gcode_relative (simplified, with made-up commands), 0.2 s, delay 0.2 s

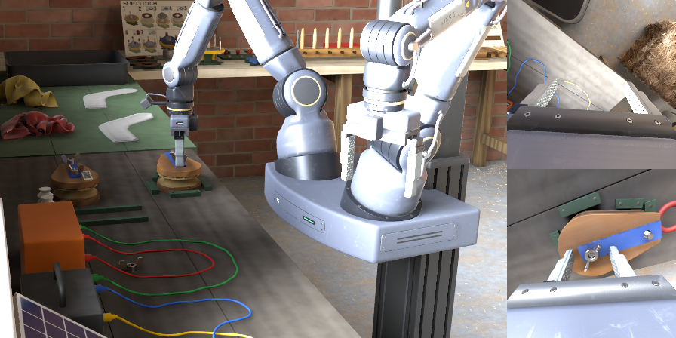R 244 -488 82, 0 0 -100, -39 -92 0, 58. L 259 401 287, 0 0 -100, -39 92 0, 110. Base. Camera 1042 1470 695, -44 -85 -29, -89 45 3

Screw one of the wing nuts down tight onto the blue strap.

T1 G91 G1 X0.0 Y0.0 Z0.0 A0.0 B0.0 C25.8 S57.8
